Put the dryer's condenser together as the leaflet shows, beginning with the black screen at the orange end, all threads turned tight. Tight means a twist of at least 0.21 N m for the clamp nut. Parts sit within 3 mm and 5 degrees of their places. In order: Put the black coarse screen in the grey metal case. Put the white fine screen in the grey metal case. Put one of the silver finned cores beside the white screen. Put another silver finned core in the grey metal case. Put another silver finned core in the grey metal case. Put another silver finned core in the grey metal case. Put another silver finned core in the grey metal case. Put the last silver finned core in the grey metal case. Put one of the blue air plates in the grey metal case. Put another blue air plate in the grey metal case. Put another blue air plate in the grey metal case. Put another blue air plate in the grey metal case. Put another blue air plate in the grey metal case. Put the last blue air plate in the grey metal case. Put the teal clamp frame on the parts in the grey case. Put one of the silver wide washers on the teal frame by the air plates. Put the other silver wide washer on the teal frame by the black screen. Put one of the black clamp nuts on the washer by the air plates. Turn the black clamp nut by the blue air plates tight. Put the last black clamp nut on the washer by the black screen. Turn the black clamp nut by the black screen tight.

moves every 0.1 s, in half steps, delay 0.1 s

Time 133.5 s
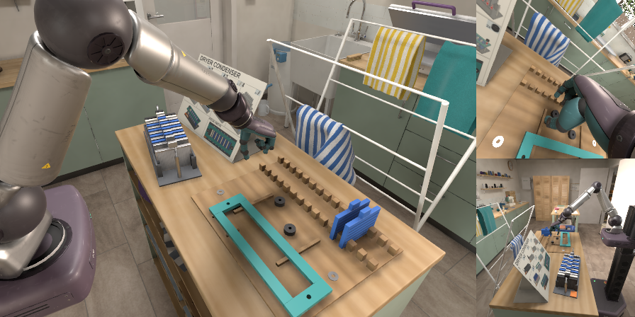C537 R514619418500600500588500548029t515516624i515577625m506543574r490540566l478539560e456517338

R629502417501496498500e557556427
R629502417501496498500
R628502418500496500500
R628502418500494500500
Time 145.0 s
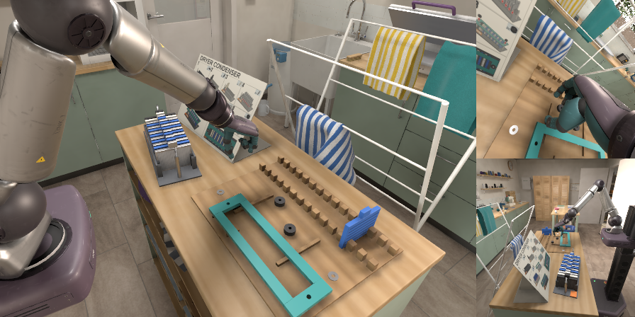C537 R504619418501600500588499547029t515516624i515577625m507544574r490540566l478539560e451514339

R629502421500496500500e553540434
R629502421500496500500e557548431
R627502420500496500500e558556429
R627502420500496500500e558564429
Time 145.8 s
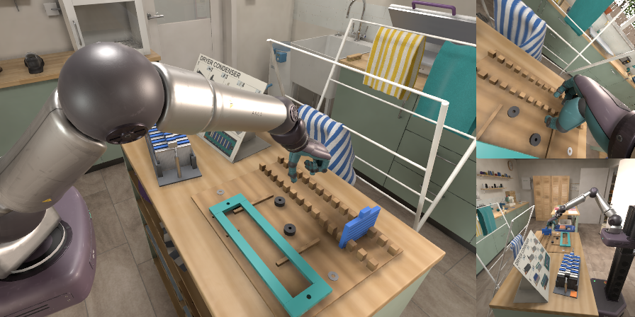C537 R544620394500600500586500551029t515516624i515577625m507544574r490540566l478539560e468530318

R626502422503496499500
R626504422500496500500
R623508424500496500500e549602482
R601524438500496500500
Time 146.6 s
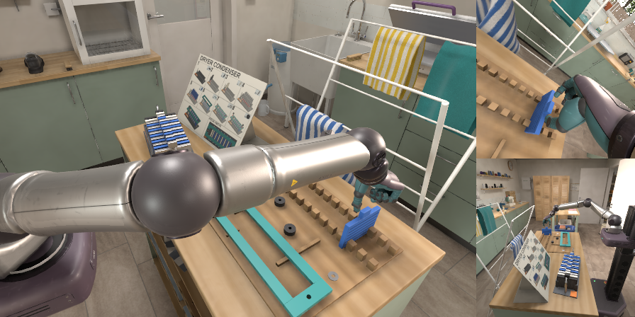C537 R577625375499600500584500554029t515516624i515577625m507544574r490540566l478539560e482557310

hold
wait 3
R496498503
hold
hold
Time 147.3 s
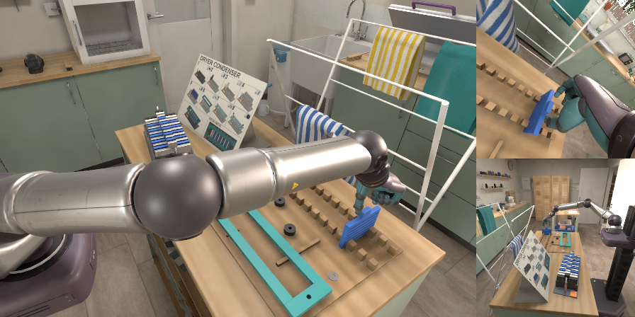C537 R577626375500600500584500554029t515516624i515577625m507544574r490540566l478539560e482558310

hold
R497498501
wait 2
R497508501t500505500i500495500
R496520500
R496532500i500495500
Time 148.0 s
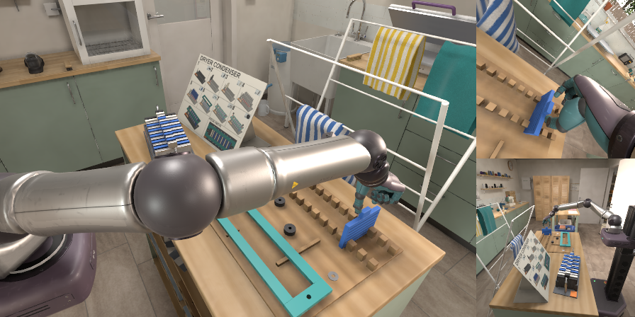C537 R577626375500600500584500554027t515517624i515576625m507544574r490540566l478539560e482558310

R497534498t500503500i500495500
R498526499t500503500i500495500
R498514499i500495500
Rt500503500i500495500
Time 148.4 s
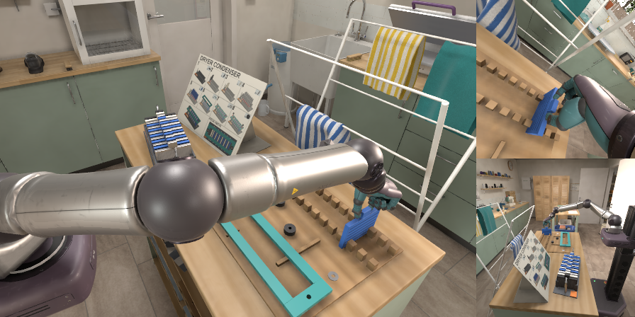C537 R577631375500600500584500554019t515522624i516569625m507544574r490540566l478539560e483559310

Rt500503500i500495500
Rt499500501i499500500
Rt500505499i501493498r500500499l501500499
R498494499t501513497i502487496m500500497r500500497l501500497
R498472499t502518495i503482494
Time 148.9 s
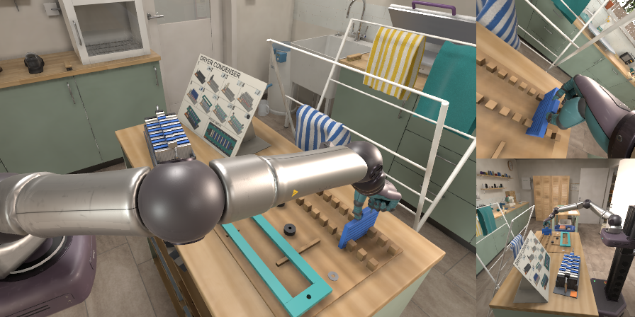C537 R577631375500600500584500554015t515524624i515566625m507544574r490540566l479539559e483560310

R497442501m500500497r500500497l501500497
R497404501t501518495i502482494m500500497r500500497
R495378502m500500497r500500497l500500498e486460504
R485364506m500500497r500500497l500500498
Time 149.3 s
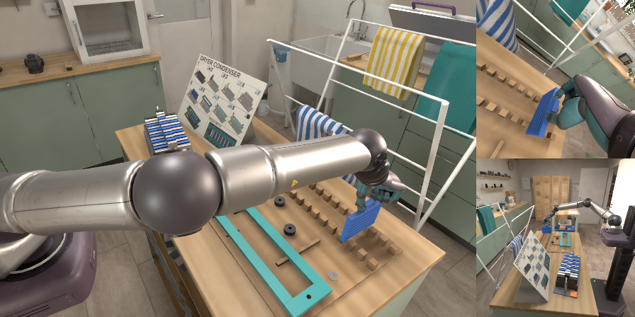C537 R577622375500600500584500554014t515525624i515565625m507544569r490540562l479539555e482557311

R469364515
R439386530500502500500t502518495m500500497r500501497l500501498
R410414546
R386450560500504500500m500500497l500501498
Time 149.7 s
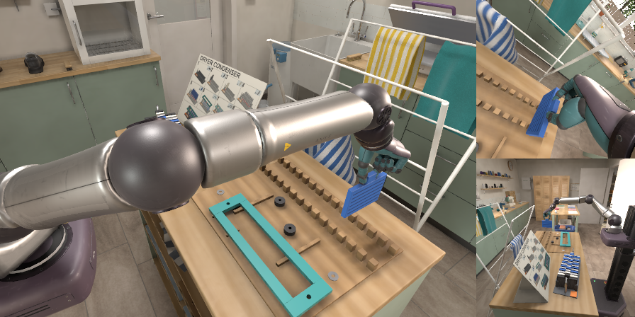C537 R572603378500600500585500553014t515526624i515565625m507544566r491540558l479540553e478547311

R374474565m500500497r499501498e442416502
R369490566499506502500e441422508
R366496567
R365500569499504502500t501518495m500501500r500502499l500501499
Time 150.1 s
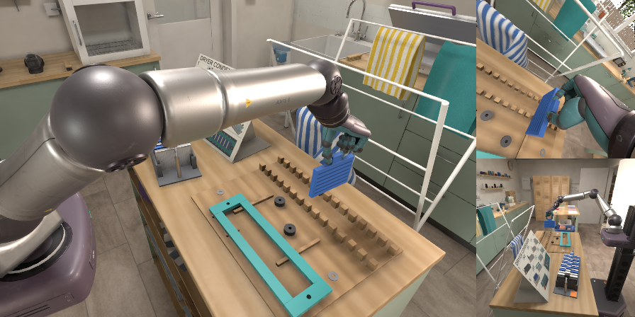C537 R553598388500600500586500551014t515526624i515565625m507544563r490541556l479541551e469533311

R365500569500504500500
R366500567500506500500e437432538
R366498567
R366498567502506501500
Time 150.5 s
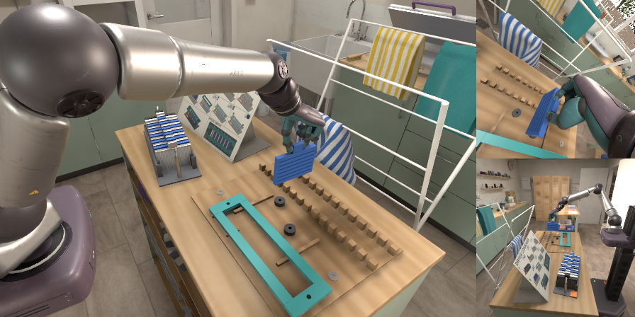C537 R533598399501600500587499549014t515526624i515565625m507545563r490543556l478542551e458521316

R368498568
R368500568500504500500
R368500568499504502500e442462550
R367498565499506502500e448468549
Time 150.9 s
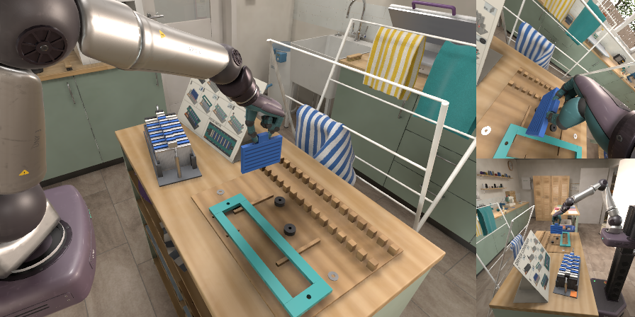C537 R512598410501600500588499547014t515526624i515565625m507545563r490543556l478542551e448512323

R367498565e451474546
R367498565500506500500e456476546
R369498566
R369498566500504500500
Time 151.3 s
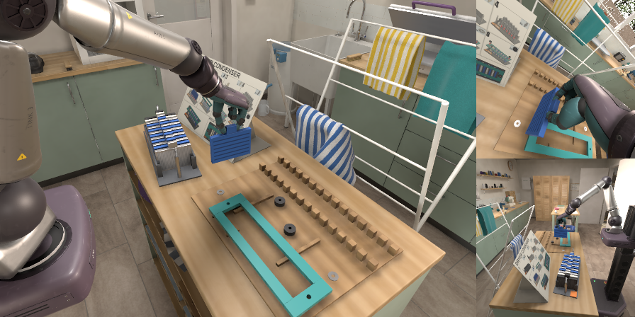C537 R492598421500600500590500544014t515526624i515565625m507545563r490543556l478542551e440508331

R369498566500504500500
R368498568500504500500
R366498567500506500500e495504554
R367498565e502508558
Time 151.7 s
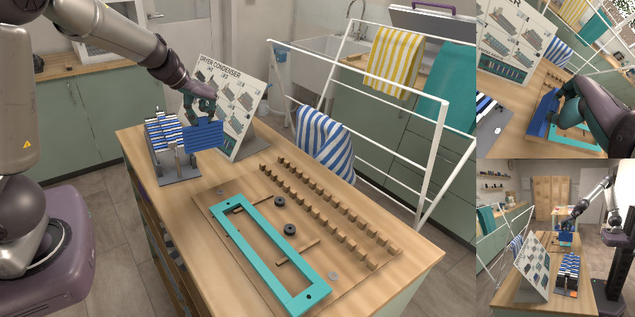C537 R471598432500600500591500542014t515526624i515565625m507545563r490543556l478542551e435506339

R370498565500504500500e506512563
R384498556500504500500e504512562
R405498547e504514555
R436498528
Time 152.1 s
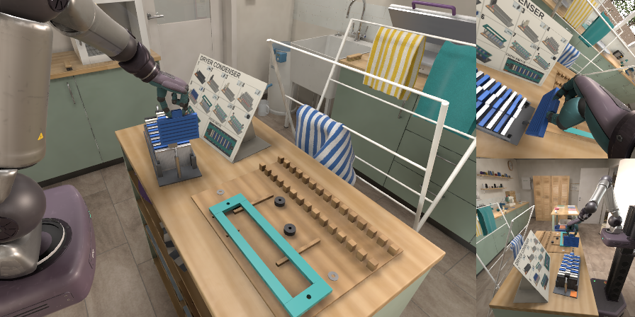C537 R452598442501600500592499540014t515526624i515565625m507545563r490543556l478542551e435507348

hold
hold
R496498500501500503500
hold
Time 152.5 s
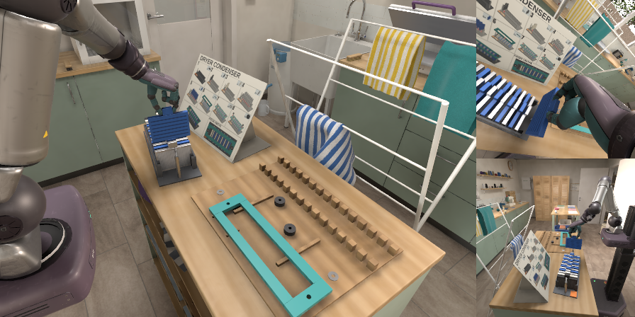C537 R446598445501600500592500539014t515526624i515565625m507545563r490543556l478542551e435508353

hold
R500522500500500500500
R502550501
R503588499
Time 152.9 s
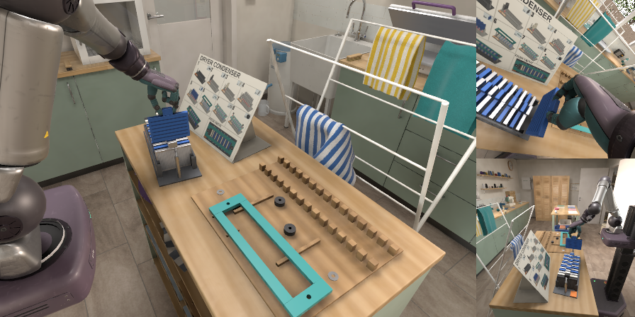C537 R446600445500600500592500539014t515526624i515565625m507545563r490543556l478542551e436508353

R501608498501500498500e537534557
R499604497
R497588496
R497578496
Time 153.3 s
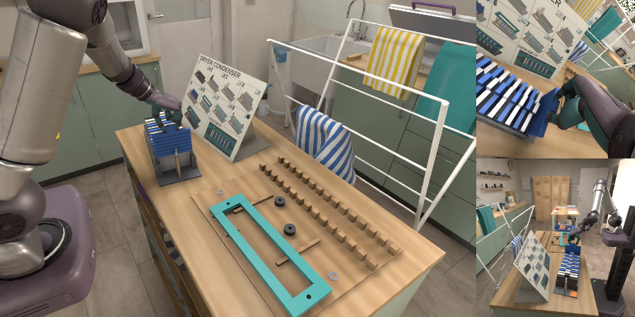C537 R446615446500600500592500539014t515526624i515565625m507545563r490543556l478542551e441513361

R497576496
R499572497
R499564497
R500544496
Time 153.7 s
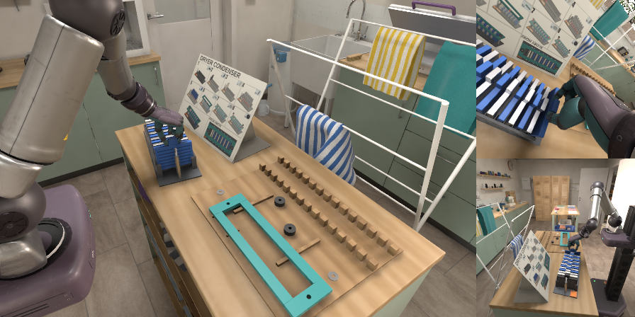C537 R446627446500600500592500539014t515526624i515565625m507545563r490543556l478542551e444518368

hold
hold
hold
hold
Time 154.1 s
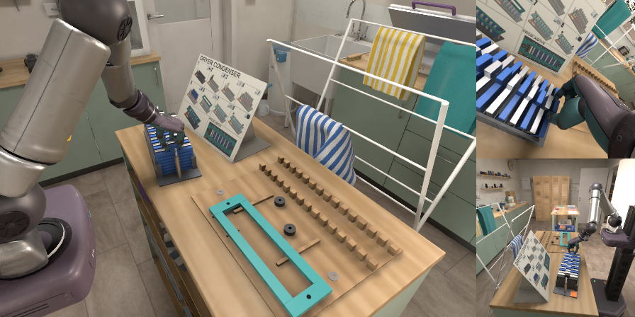C537 R446632446500600500592500539014t515526624i515565625m507545563r490543556l478542551e445520371

hold
hold
R500500496
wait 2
Rt500509498i501491498
R500496496500498500500t500501500i500499500
R500474496t500498500i500502500e500492484
R499446497500500500500t500496500i500504500e493480468
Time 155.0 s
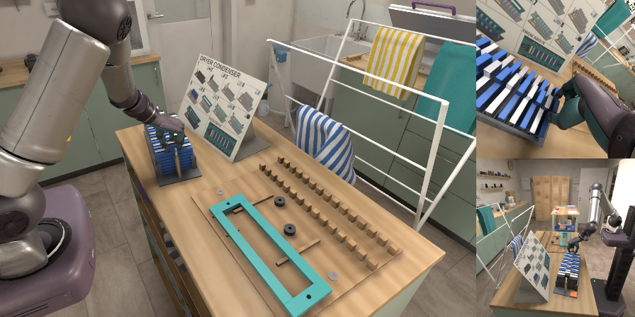C537 R447632445500600500592500539015t515525624i515566625m507545563r490543556l478542551e445520371

R499424497t500490500i500511500m500500502r500499502l500499501
R497416496t500478500i500523500m500499507r500496503l501498505
R497438496t500470500i500531500m500498507r500499505l500499504
Rt501476499i501524499m499499507r500499503l501498504
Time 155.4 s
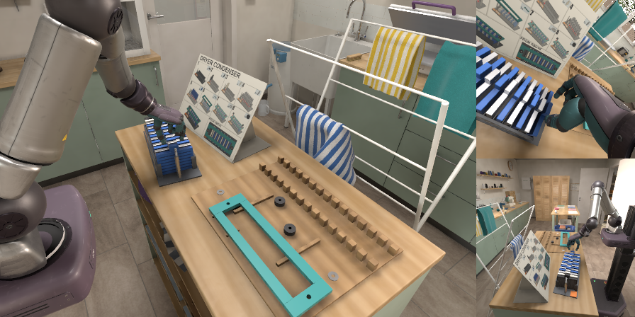C537 R447622445500600500592500539033t515513625i515579626m507545566r490541558l478540552e443516365

R499484497t501486498i501514498m499500505r500501505l500499504
Rl501499504
R499496497t500498499i500503499r500501503l500501503
Rr500500502l500500502
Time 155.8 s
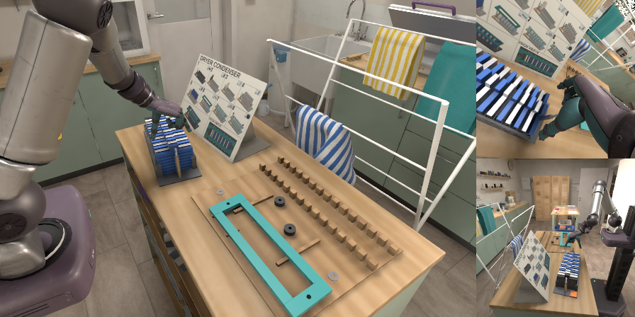C537 R446618445500600500592500539070t516489623i515604624m506544573r490541563l479539558e441514363

Ri500501500
Rt500496499i500504498m500501505r500499502
Rt499489495i502513494m499510522r499500513l501499505
Rt500482490i504520489m498544540r497522541l499508530
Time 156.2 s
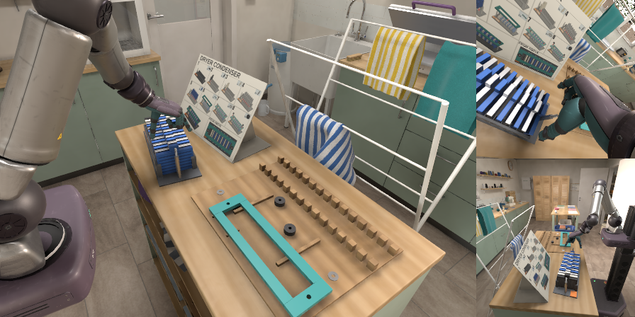C537 R446618445500600500592500539073t516487623i515605624m506544575r490541566l478539560e441514363

Rt500481486i505520486m498577529r496564545l494541544
Rt500487488i504515487m499574508r497584523l489579522
Ri502506492r500561499l490574494
Ri501504496r502526492l497541481
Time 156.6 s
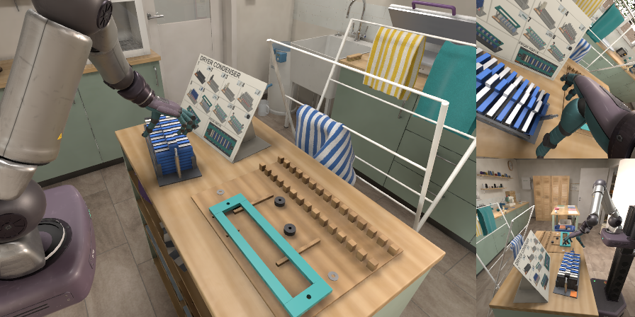C537 R446618445500600500592500539096t515466609i520626611m504615614r486599616l472581606e441514363

Rr501511494l501513487
R501498494t500504504i500494505m500494505r500498504l504497503
R518498476500498500500t500512510i500487510m500488510r500492508
R538498453m500489509r500493506l502493507
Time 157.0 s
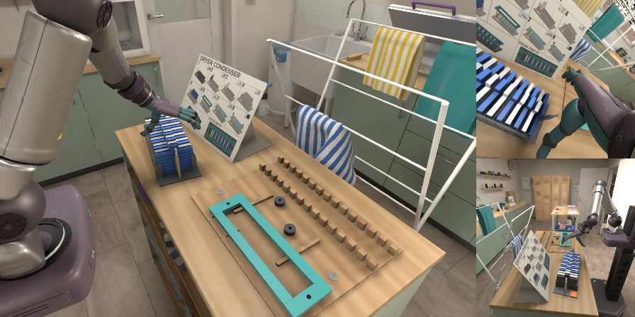C537 R446618445500600500592500539096t515465607i521628609m504629610r487627607l470622587e441514363

R563498425501496498500t500508506i500495504m500495504r500495503e494474433
R580500403501494498500t500499499i500498501m500497501e486468414
R590500388501492498500m500499501e477466407
R594500381501492498500t500498499e467466408
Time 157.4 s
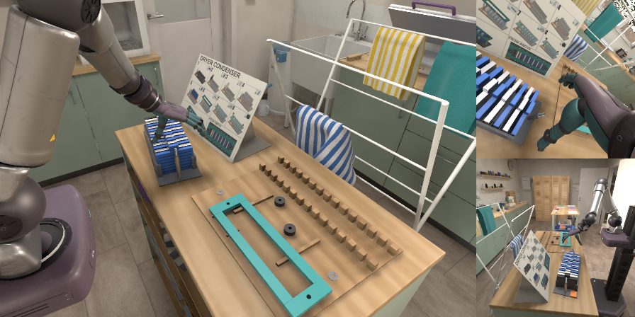C537 R455618436501600500591499541096t515475616i521618617m504618618r488619614l472615594e440511354

R596504382501492498500t500501500
R596512382501492498500t500503502i500501499
R596524382t500503501i500498501m500498500
R594532381501494498500t500500501i500500501m500499500
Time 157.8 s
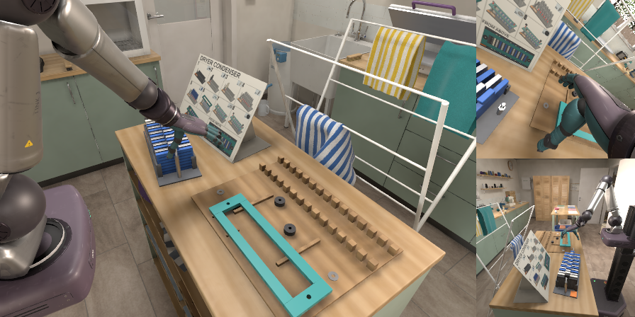C537 R470619419502600501589498545096t515475615i521617617m504618619r487618614l472615594e436506340

R593540383501494498500t500503501i500501500e514504455
R592544384501492498500t500500501i500501500m500501500e532514451
R591548386500492500500e550522443
R591548386500492500500e559532432
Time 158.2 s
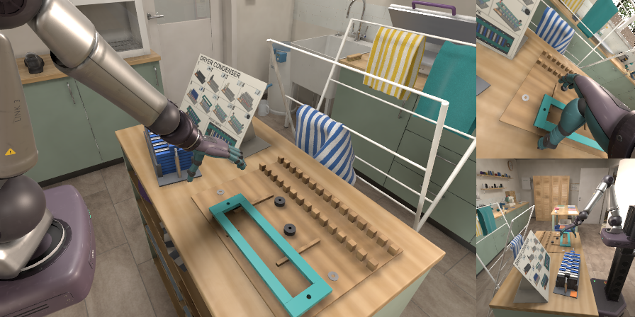C537 R485625401503600501587497548096t515477617i521617617m504617619r487618614l472615594e436506333

R591548386501494498500e567540418
R591548386501494498500e566550406
R590550388501494498500e564558398
R587554393501494498500e561566399
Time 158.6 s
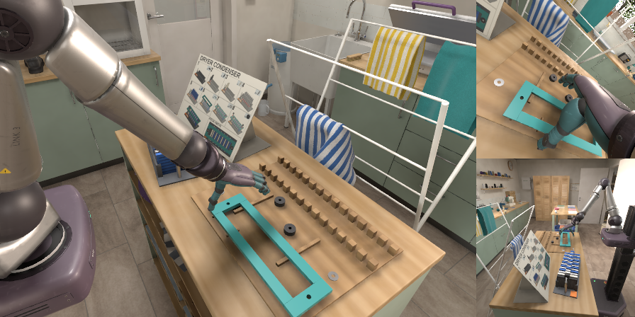C537 R500632384503600502585497552096t515476617i521617618m504617619r487618614l472615594e446511322

R572560412501494498500e560572405
R553562434e557572419
R531546460e540554445
R513526480e522532469
